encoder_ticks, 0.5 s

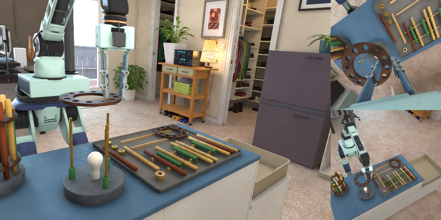R joints -2 41 -5 68 4 72 12, 632 -8 997, 0 1 -100, 26 96 1, 33. Torso joints 328. Base. Camera 1232 -363 1131, -71 66 -25, 67 74 7
2025,2509,1987,2820,2097,2866,2183,33,328,0,0,2048

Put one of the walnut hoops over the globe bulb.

2044,2554,1985,2815,2098,2822,2168,0,328,0,0,2048
